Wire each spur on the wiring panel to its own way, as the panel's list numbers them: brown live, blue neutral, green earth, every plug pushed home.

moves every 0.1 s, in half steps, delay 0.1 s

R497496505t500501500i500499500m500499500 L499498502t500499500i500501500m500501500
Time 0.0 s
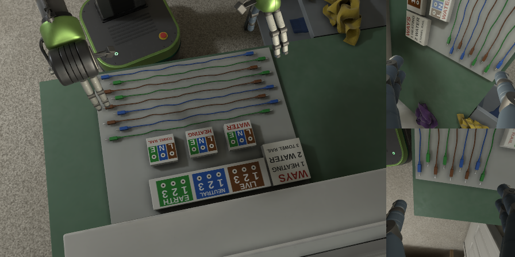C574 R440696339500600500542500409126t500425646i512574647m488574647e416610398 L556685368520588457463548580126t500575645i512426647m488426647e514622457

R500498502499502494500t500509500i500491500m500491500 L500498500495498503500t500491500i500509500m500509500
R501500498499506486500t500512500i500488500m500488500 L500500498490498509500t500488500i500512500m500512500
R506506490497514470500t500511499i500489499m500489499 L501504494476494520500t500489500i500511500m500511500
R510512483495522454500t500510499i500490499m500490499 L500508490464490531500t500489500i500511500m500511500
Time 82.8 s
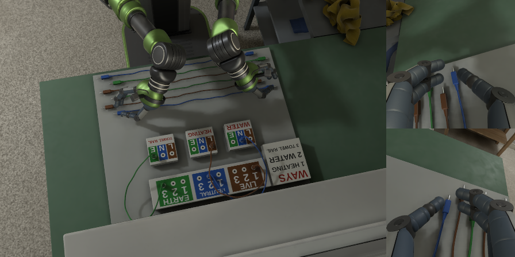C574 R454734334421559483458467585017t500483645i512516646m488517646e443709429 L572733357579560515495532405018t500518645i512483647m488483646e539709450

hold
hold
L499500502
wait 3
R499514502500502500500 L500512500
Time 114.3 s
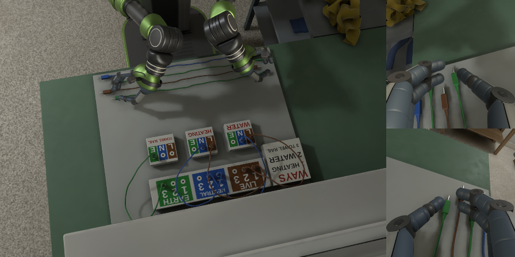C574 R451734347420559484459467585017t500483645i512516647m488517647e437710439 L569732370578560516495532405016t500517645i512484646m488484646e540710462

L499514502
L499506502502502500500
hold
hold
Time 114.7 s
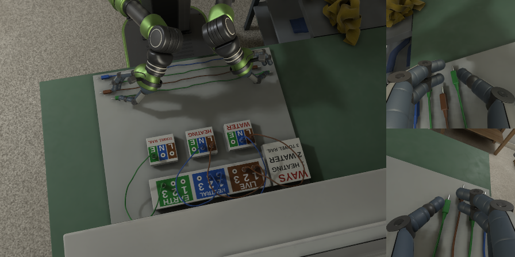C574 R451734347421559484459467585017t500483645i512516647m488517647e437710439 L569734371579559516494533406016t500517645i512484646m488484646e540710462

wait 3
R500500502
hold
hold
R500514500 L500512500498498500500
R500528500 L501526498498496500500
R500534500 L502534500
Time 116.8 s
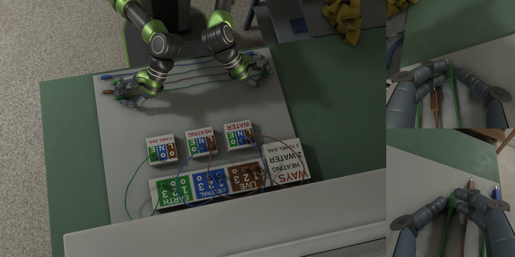C574 R452741346421558483458468585009t500486646i512512647m488513647e437710439 L569741370579559516496532405009t500514646i512489647m488488646e540710462

Rt500505500i500495500m500495500 Lt500495500i500505500m500505500
Rt500499500i500495500m500501500 Lt500501500i500505500m500499500
Rt500515492i500490495m500489495 L500504502t500485492i500510495m500510495
Rt500529482i500480489m500478489 Lt500471482i500519488m500521489
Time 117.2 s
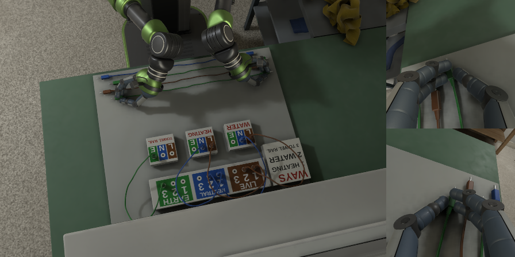C574 R452741346420558484459467585003t500489646i512506647m488511647e437710439 L569741370579559516496532405003t500512646i512494647m488490646e540710462

Rt500536473i500475483m500469482 Lt500464474i500525483m500531483
Rt500533476i500480486m500468481 Lt500468477i500520486m500532481
R499500504t500530479i500482488m500467481 L499498504t500471480i500518489m500533481
R499492506 L499490504m500534480
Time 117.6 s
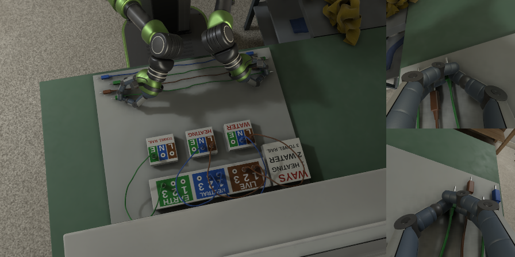C574 R452741346420558484458467585000t500495642i512497641m488512646e437710439 L569741370579559517496532405000t500505642i512503641m488488646e540710462

R499482506i500484489m500466480 L497480505
R501472504 L497470503t500473482i500515490m500532481
R503464503t500525484i500487492m500469483 L496464501t500478487i500511494m500529485
R504462501t500520489i500491495m500473486 L496462501t500483491i500507496m500525488
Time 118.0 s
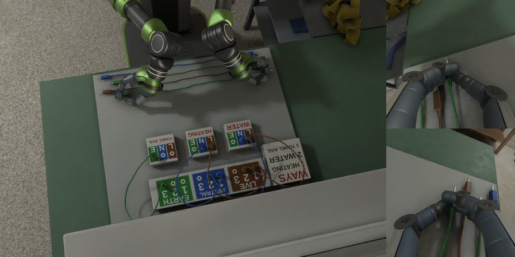C574 R452739347421559484459467585000t500495642i512497641m488512647e437710439 L569738370579559517496533406000t500506642i512504641m488488646e540710462

R502470501t500515493i500495497m500477489 L496470501t500488495i500503499m500520491
R502482501t500511496i500498499m500481491 Lt500489495i500502498m500519491
L498492500i500503498
hold
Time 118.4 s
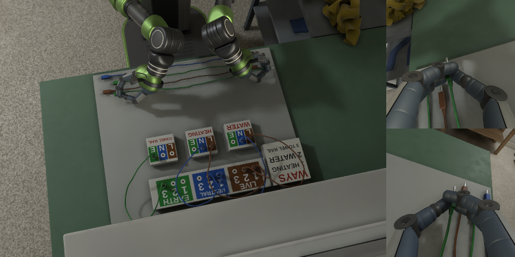C574 R452735347421559484459467585000t500493643i512498642m488512647e438710439 L568734370579559517495532406000t500507643i512502643m488488647e540710461

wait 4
L500500502
hold
hold
R503486495496508491500 L499486496491494506500
R506472490491514479500 L497472488483486514500t500489495m500520490
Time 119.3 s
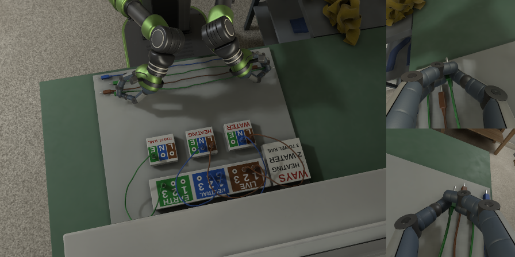C574 R452734347421559484459467585000t500493644i512499643m488512647e438710438 L568734370579559517496532405000t500507643i512501642m488488647e540710461

R512454483484524467500 L497454478472476523500
R515442476480530457500 L495442470464470531500
R519434467476534450500m500480490 L495434462459466534500
R521430458473536445500 L495430454454464539500
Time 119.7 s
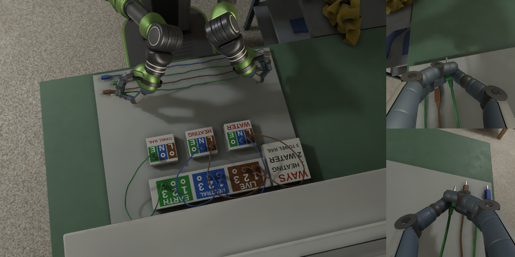C574 R455728344430571488465481592000t500493644i512499643m488512647e440710434 L568728366569571516504518402000t500507644i512501642m488488646e540710456

R525434449472538443500 L497434443454462539500
R527438440472538443500 L499438434452462542500
R529444432472538443500 L499444426452462542500
R528448428472538443500t500514493i500494497m500478489 L500446422452464542500
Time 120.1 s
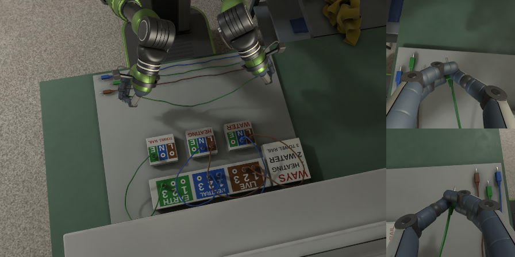C574 R459718336452587489482503598000t500493644i512499643m488512647e444708425 L567718357548587508523496403000t500507644i512501642m488488646e540708446

R528448426472538443500t500513494i500495497 L500448420452464542500
R530450425474536440500t500514494 L500450420453464544500t500487494i500505497m500522488
R530452423474536440500t500513494 L500452418453464544500
R531456423474536440500t500515492i500493496m500477488 L501456418453464544500
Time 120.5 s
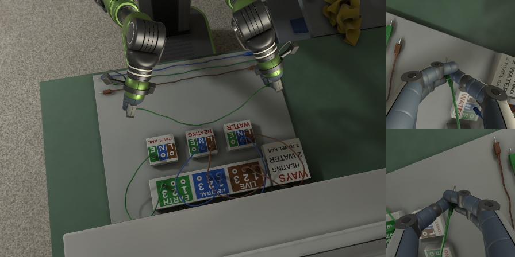C574 R464711324479596482506519598000t500493644i512499643m488512647e446705417 L566711344527596492544481413000t500507644i512502642m488489646e542706436

R531462421474534440500t500519489i500490494m500474485 L501462416451466544500t500484492i500508496m500525487
R533466421473534438500t500515492i500493496m500476487 L501466414451468546500t500480490i500511494m500527485
R533470419473532438500t500518490i500491494m500473485 L500470412451468546500t500477486i500513492m500530482
R534472418473532438500t500514493i500494496m500476487 L498470412451468546500t500473484i500515491m500533480
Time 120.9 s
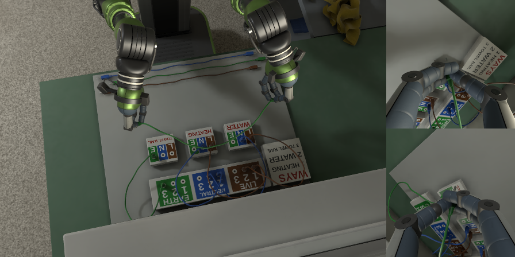C574 R470705311506595471532526591000t500493644i512498642m488512647e446703411 L566705330506595470565474429000t500507644i512503642m488489646e545703431

R536474418474534440500t500518490i500491495m500473485 L497476415455468543500t500471481i500517489m500535478
R539476421475538446500t500513494i500495497m500477488 L492480422456470541500i500516489m500535477
R545482426478544456500i500496498 L482490439464474533500t500476486i500512492m500533480
R550488431483552469500t500510495i500497498m500479489 L472502459473478525500t500481490i500508495m500529483
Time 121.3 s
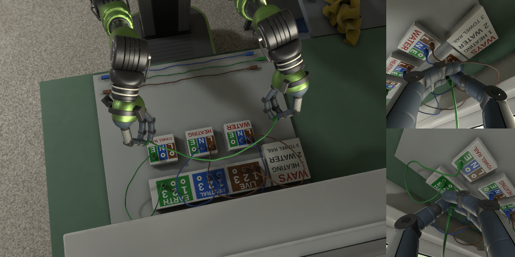C574 R476702299525587457553524581000t500493644i512498642m488512647e446702408 L565702317493587451580475445000t500506643i512505641m488489646e546702428

R557496436490560482500t500511495 L459512481483484516500t500487494i500504498m500525487
R562500440494566491500 L452522497490486509500t500491497i500501499m500522489
R565504444497568497500 L448528506495488503500t500490496
R562510449498566500500 L449528510498490500500
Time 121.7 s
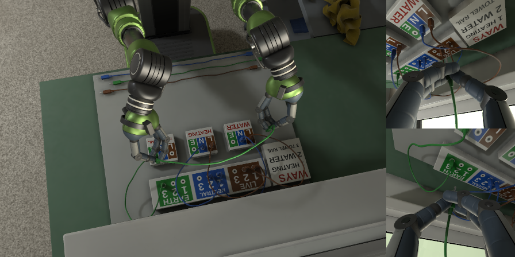C574 R485701287519580443580520556000t500493644i512498642m488511646e456695398 L559703312490579440588479458000t500508645i512503642m488489646e543703430

R550524460499554502500 L457522510500492500500
R536540471499542502500 L467516510
R521562485499526502500 L479510507
R511576493 L489504505
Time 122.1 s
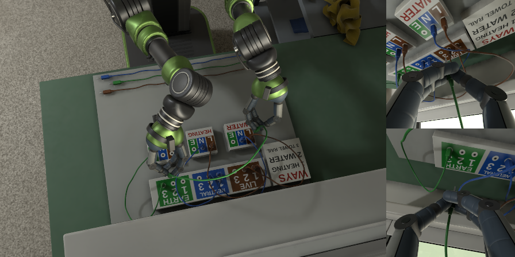C574 R492706280501580440593521530000t500493644i512498642m488511646e466686391 L552707313492579439590479462000t500508645i512503642m488489646e541704432

R504588499
R500588502
R499582502t500516492m500484494
R499570502
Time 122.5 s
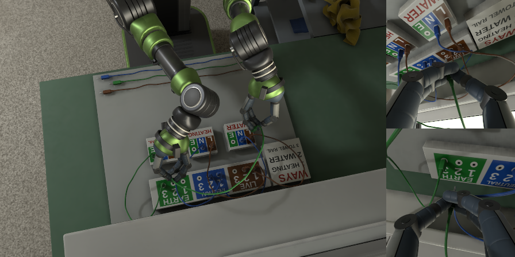C574 R493719279498579439594522527000t500493644i512498642m488511646e466687391 L552708313492579439590479462000t500508645i512503642m488489646e541704433

R499550502
R499530502
R499514502
hold
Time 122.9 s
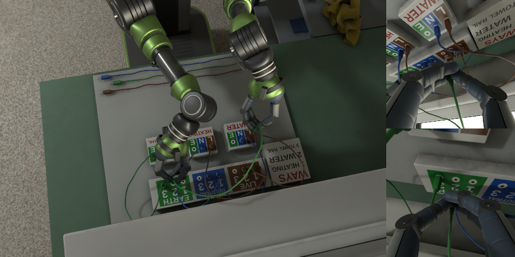C574 R493727279499579439594522527000t500494643i512499642m488513648e465687392 L552708313492579439590479462000t500508645i512503642m488489646e541704432

hold
hold
hold
hold
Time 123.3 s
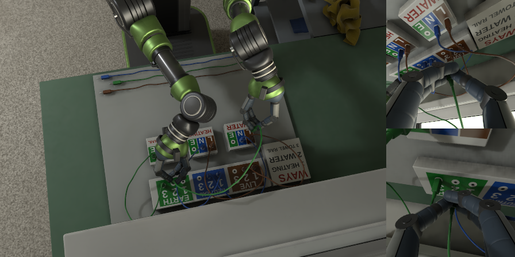C574 R493728279499579439594522527000t500494643i512499642m488513648e465687392 L552708313492579439590479462000t500508645i512503642m488489646e541704432

hold
hold
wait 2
R500500500
R500504500
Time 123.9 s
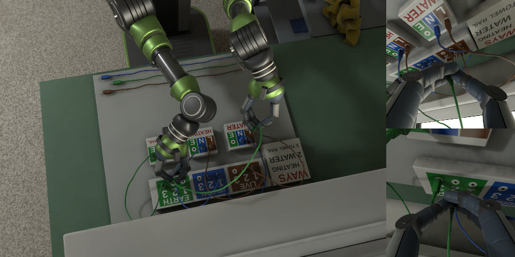C574 R493728279499579439594522527000t500494643i512499642m488513648e465687392 L552708313492579439590479462000t500508645i512503642m488489646e541704432

R500506500
R498510500
R498508500
R499508502
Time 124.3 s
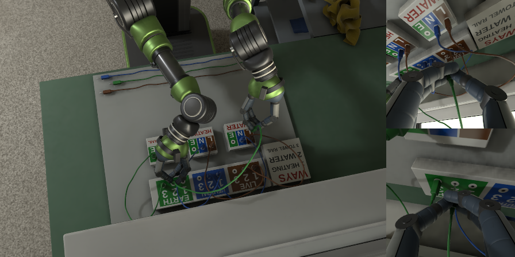C574 R493729279499580439594522527000t500494643i512499642m488513648e466687391 L552708313492579439590479462000t500508645i512503642m488489646e541704432

R497508503
R497508503
hold
hold
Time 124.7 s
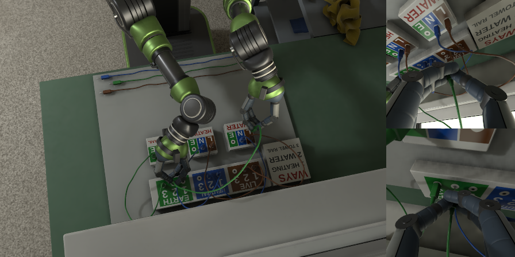C574 R493730279499579439594522527000t500495643i512499642m488513648e465687392 L552708313492579439590479462000t500508645i512503642m488489646e541704432

R497502503t500516491i500493497m500480491
Rt500520488i500491495m500477489
Rt500523485i500488493m500474487
Rt500526483i500486492m500471485
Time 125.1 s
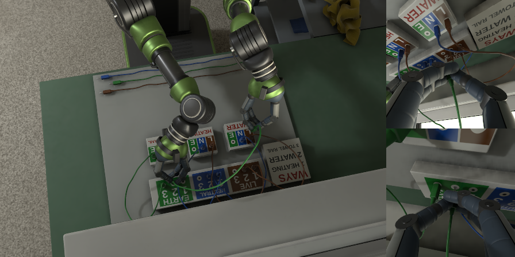C574 R493730279499579439594522527000t500495643i512499642m488513648e465687392 L552708313492579439590479462000t500508645i512503642m488489646e541704432

Rt500528480i500483490m500469483
Rt500530478i500482489m500466481
Rt500530477
Ri500483489
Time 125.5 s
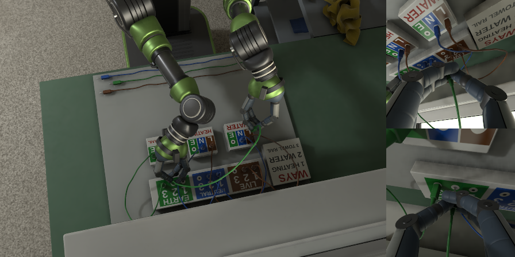C574 R493730279499579439594522527000t500496642i512496641m488513647e465687392 L552708313492579439590479462000t500508645i512503642m488489646e541704432

hold
R496504501
R494508501
R494514501
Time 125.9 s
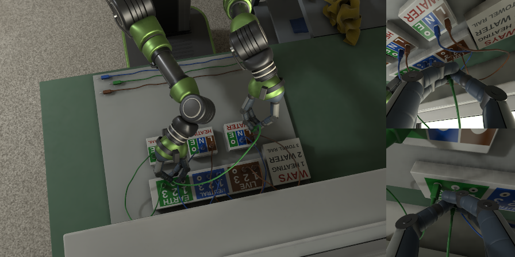C574 R493731279499579439594522527000t500496642i512496641m488513647e465687392 L552708313492579439590479462000t500508645i512503642m488489646e541704432

R494520501
R496526501 Lm500522488
R494528501
R494534501
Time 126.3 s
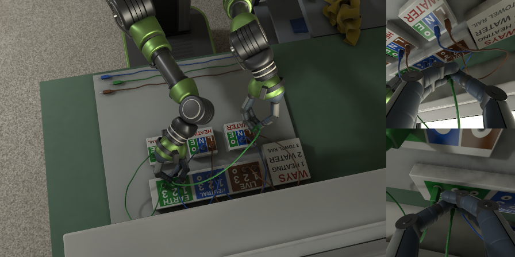C574 R493732279499579439594522527000t500497642i512496641m488514647e465687392 L552708314492579439590479462000t500508645i512503642m488489646e541704432

R494536501
R494530499
R494528501
R494516501
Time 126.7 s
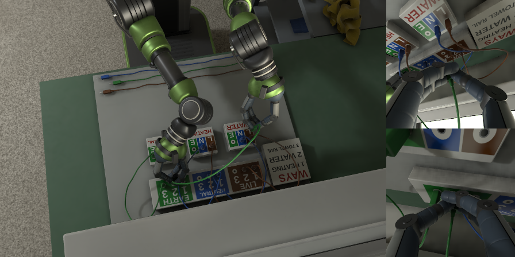C574 R492734278499578438594522526000t500498641i512496641m488514648e465687391 L551707314492579439590479462000t500508645i512503642m488489646e541704432

R495506503504500501500
R497504503
hold
hold
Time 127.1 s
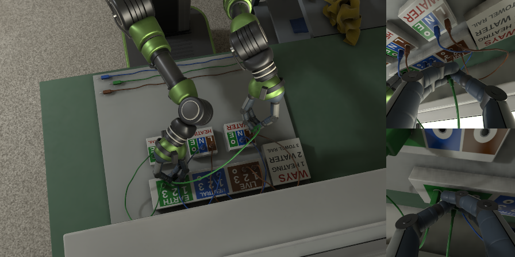C574 R492734278499579439594521527000t500498641i512495641m488515648e465687391 L552708313492579439590479462000t500508645i512503642m488489646e541704432

hold
hold
hold
hold
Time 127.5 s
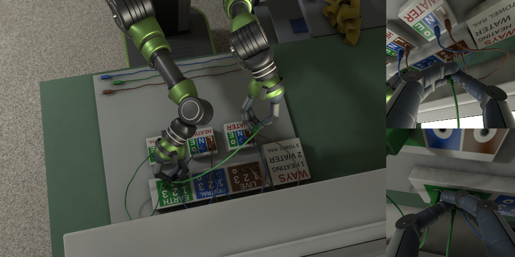C574 R492734278499579439594521527000t500498641i512495641m488515648e465687391 L552708313492579439590479462000t500508645i512503642m488489646e541704432

hold
hold
R499502502t500528480m500465480
R502500501t500522485i500490493m500470484
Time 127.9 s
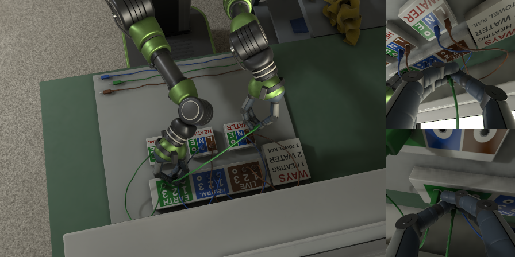C574 R492734278499579439594521527000t500498641i512495641m488515648e465687391 L552708313492579439590479462000t500508645i512503642m488489646e541704432

R502498501t500506497i500503501m500484493
R503496503t500491504i500515505m500496498
R503494505t500488505i500517506m500499499
R502492508t500487504i500515505m500499499
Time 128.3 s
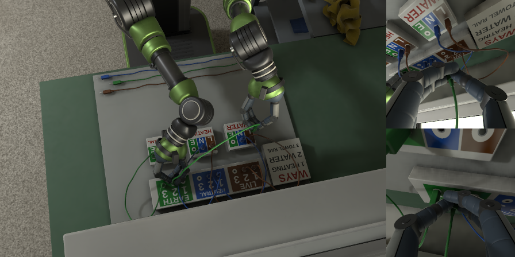C574 R493733279499579439594521527002t500491644i512506644m488515648e465687391 L552708313492579439590479462000t500508645i512503642m488489646e541704432

R500486510t500490502i500511502m500502499
R499480513t500493501i500507501m500502499
R497470515t500494501m500502499
R496460517
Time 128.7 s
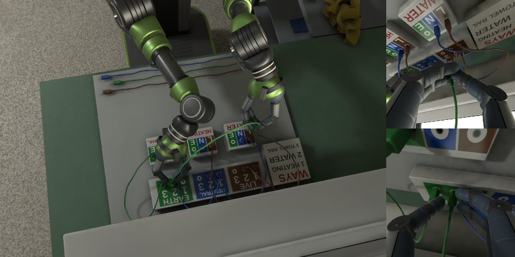C574 R493731280499580439594522527018t500481646i512516647m488516646e465688393 L552708313492579439590479462000t500508645i512503642m488489646e541704432

R490444521t500499500
R481428523t500502500 L498498500502498500500
R458416524m500500501 L493498497509492502500
R435410521 L487498495519484502500
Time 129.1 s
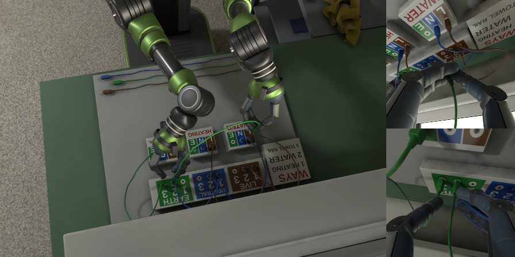C574 R490721283499579439594522527018t500481646i512517647m488517646e463691396 L551708313493580440591480462000t500508645i512503642m488489646e541704432

R404418518 L479498488533474503500
R380430513m500499500 L472498486542464503500
R373448511 L464496488541456501500t500487495i500504498m500523487
R383462509 L459496491533450499500t500488495
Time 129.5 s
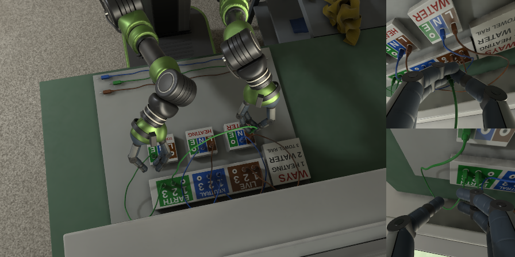C574 R474710285499580439594521527018t500482646i512517647m488517647e455695398 L548708311500589455596487475000t500508645i512503642m488490646e537697419

R412474508 L456502498515448494500t500485493i500506497m500524486
R442484507 L458514504500448490500i500505497m500524487
R470490505 L465536508483458488500t500488495i500502499m500521489
L475556508473470488500
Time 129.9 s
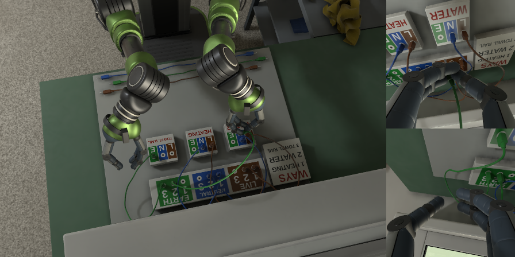C574 R463707286499580439594521527018t500482646i512517647m488517647e451697400 L542710311515591461599484501000t500509645i512503642m488490645e531693412

L485576507467484489500
L494584508465492490500
L499578506470498493500
L499564504476500495500
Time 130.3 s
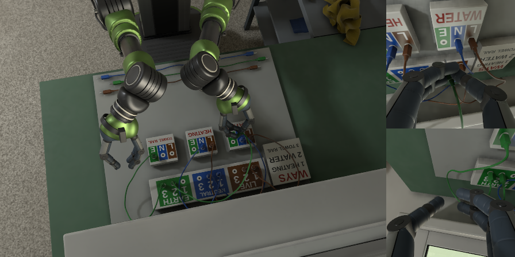C574 R462707286499580439594522527018t500482646i512517647m488517647e450697400 L540722312523582448597480512000t500509645i512503642m488490645e530698421

L499542502483502498500
L500526502
hold
hold
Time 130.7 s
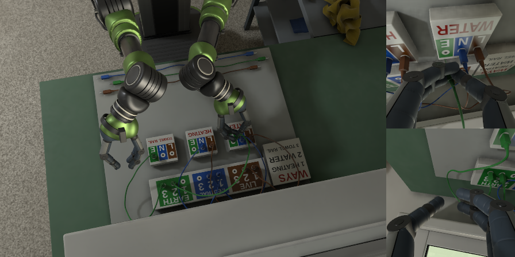C574 R462707286499580439594522527018t500482646i512517647m488517647e450697400 L540728312524578442597479512000t500509645i512503642m488490645e531700425

hold
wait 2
L499500502501498498500
L499500504503498495500
L499500504505500495500
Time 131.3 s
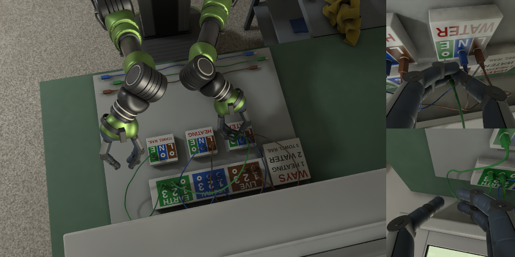C574 R462707286499580439594522527018t500482646i512517647m488517647e450697400 L540728312524578442597479513000t500509645i512503642m488490645e530700425

L499500504507500494500
L501502504506500492500
L501502504506500492500
L501504504
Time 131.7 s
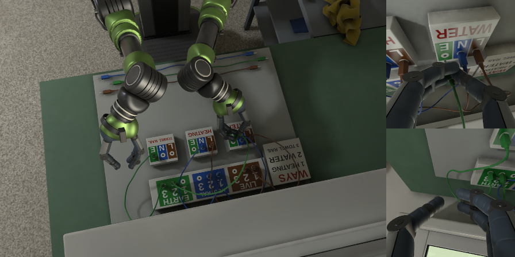C574 R462707286499580439594522527018t500482646i512517647m488517647e450697400 L540728312527579444596476512000t500509645i512503642m488490645e530700424

L499502502
L499502502
L500502502
L500502502
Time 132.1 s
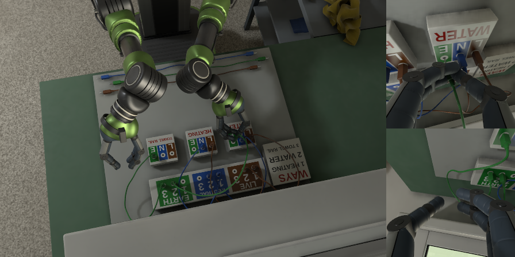C574 R462707286499580439594522527018t500482646i512517647m488517647e450697400 L540729312529579446596473512000t500509645i512503642m488490645e530699424

L500502502
L500504502
L500506500
L498506500
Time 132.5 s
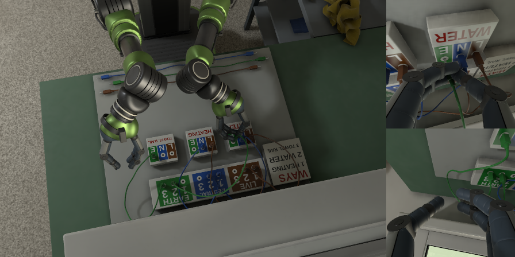C574 R462707286499580439594522527018t500482646i512517647m488517647e450697400 L540730312529579446596473512000t500509645i512503642m488490645e530699424

L498506499
L498504499
hold
Lt500483492i500505497m500523488
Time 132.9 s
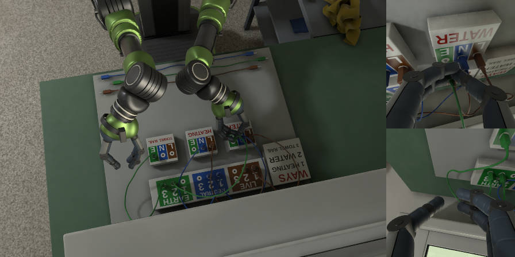C574 R462706286499579439594522527018t500482646i512517647m488517647e450697400 L540731312529579446596473512000t500509645i512503642m488490645e529699423

Lt500480489i500508495m500526485
Lt500476486i500511493m500528483
Lt500473484i500513492m500531481
Lt500471481i500515490m500534478
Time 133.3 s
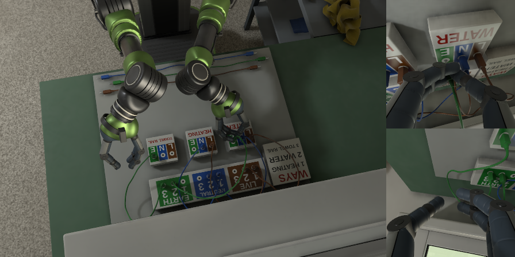C574 R462707286499580439594522527018t500482646i512517647m488517647e450697400 L540731312529579446596473512000t500508644i512504641m488490645e529699423

Lt500470480i500515489m500535477
Li500515489
hold
hold
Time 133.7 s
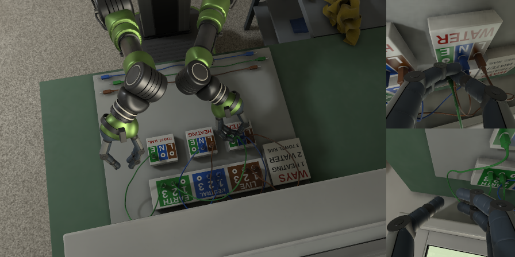C574 R462707286499580439594522527018t500482646i512517647m488517647e450697400 L540731312529579446596473512000t500507644i512506640m488490645e529699423

L500506500
L502510500
L502516500
L502522500
L502528500
